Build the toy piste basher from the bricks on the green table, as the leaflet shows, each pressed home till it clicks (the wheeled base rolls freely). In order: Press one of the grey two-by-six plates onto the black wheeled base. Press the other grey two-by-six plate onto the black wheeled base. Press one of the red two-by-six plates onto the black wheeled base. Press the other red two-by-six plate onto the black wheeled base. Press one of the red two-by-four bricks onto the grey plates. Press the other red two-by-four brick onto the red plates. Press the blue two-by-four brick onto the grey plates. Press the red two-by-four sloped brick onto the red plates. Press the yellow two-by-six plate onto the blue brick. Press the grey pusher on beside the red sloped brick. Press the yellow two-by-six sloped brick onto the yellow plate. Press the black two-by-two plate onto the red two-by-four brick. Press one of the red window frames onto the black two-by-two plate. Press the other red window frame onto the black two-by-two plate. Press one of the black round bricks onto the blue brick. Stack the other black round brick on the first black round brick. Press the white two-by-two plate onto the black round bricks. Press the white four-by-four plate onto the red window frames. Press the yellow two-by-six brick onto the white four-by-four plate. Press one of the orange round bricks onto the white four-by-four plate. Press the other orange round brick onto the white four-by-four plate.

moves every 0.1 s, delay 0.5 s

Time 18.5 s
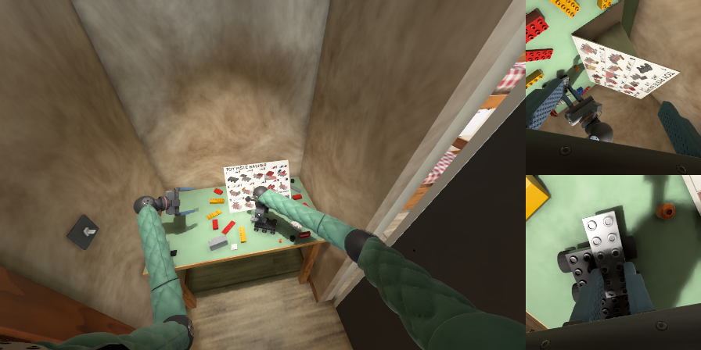C539 R497721413499600500520500598024e587643325 L407676411567546559497423564110e431686273 E506539

R501499499
R501497499
R500492499
R499484498
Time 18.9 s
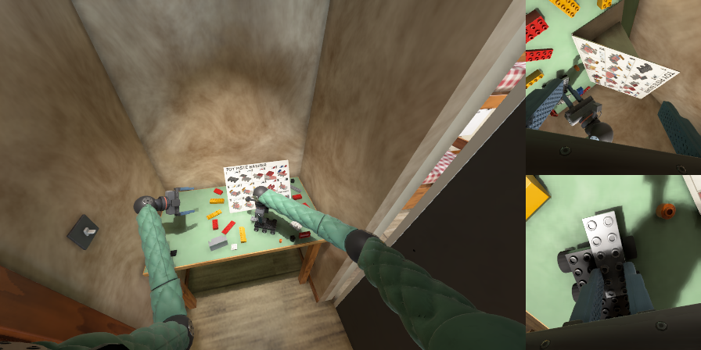C540 R497721413499600500520500598024e587643325 L407676411567546559497423564110e431686273 E506539

R496472493501501501500
R489466484504505502500
R477474469512515506500
R468488457518523510500
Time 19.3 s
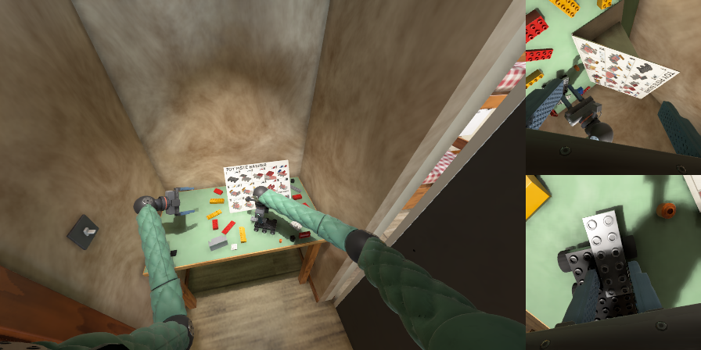C540 R497720412499600500520500598034e587643325 L407676411567546559497423564110e431686273 E506539

R464499450520526514500
R462504449520526517500
R463507449519525519500
R462506449519524520500e490546439
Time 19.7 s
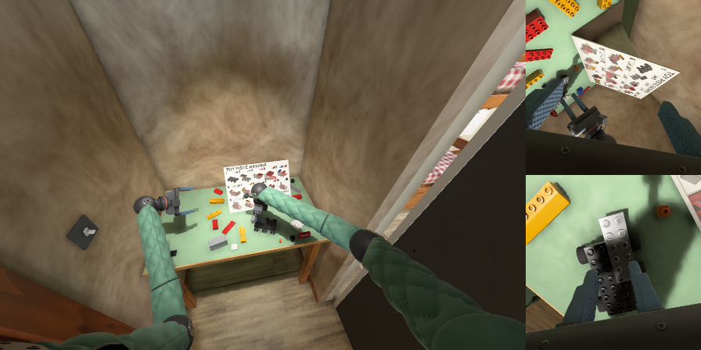C540 R492710406496600508529494595034e593644322 L407676410567546559497423564110e431686273 E506539

R461504449518523522500e484545434
R459501450517521524500e477543429
R460499453516519525500e471539427
R462498456515517524500e468533428
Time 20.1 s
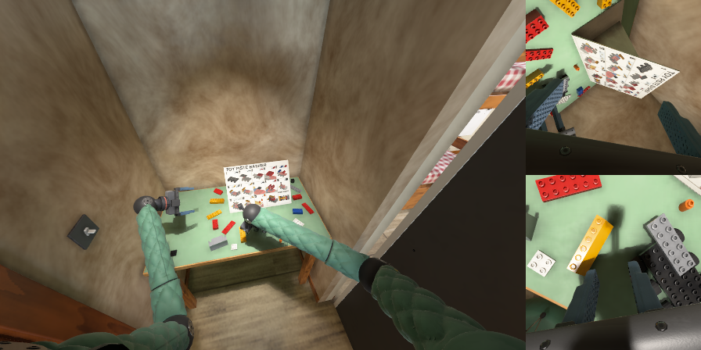C539 R479710389485592535560481577034e596658307 L407675411567546559497423564110e431686274 E506539

R468497464512513520500e470524441
R476497474508509515500
R488498487504504508500
R496499495
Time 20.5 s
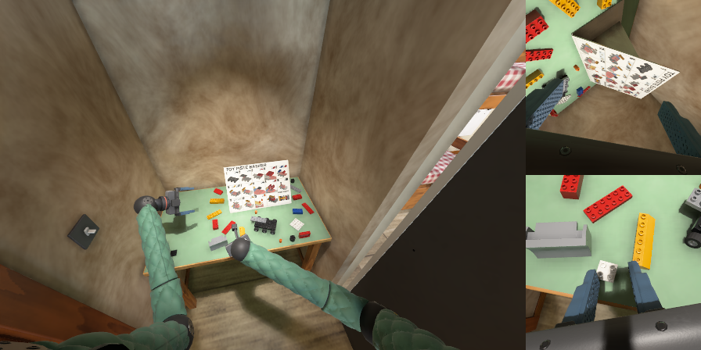C539 R461712367473571565588492547034e587680273 L407676411567546559497423564110e431686274 E506539

hold
hold
hold
hold
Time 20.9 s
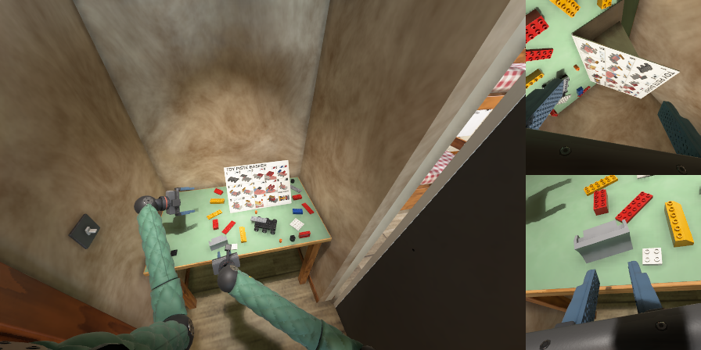C539 R451711357469557576594507534034e579687254 L408676412567546559497423564110e431686275 E506539

R500499498 L501498498
hold
hold
R501499499
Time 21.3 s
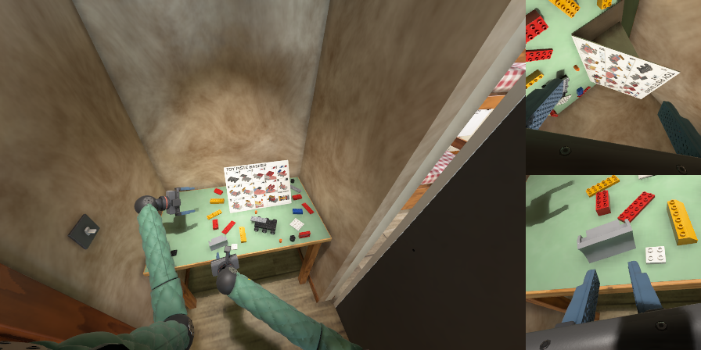C539 R451711356468556576594507534034e578687253 L407676412567546559497423564110e431686275 E506539

B502498495
B507494485
B513489471
B519484457
B525478445
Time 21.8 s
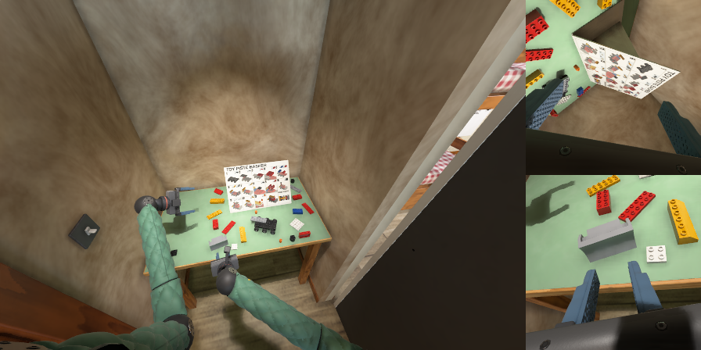C539 R450711356468556576594507534034e578688254 L408676412567546559497423564110e431686275 E506539

B529474436
B532471428
B533470424
R499497496501500500500 B534468422
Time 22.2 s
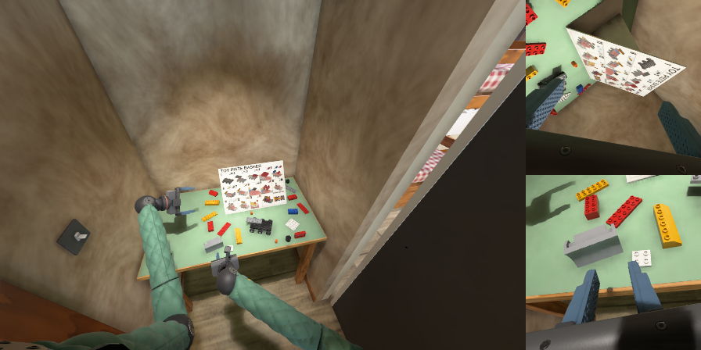C539 R452711357469556576594506534034e582688255 L409676413567545559497423564110e436686279 E506539

B533469425
R500498498 B532471428
B528475437
B524478445
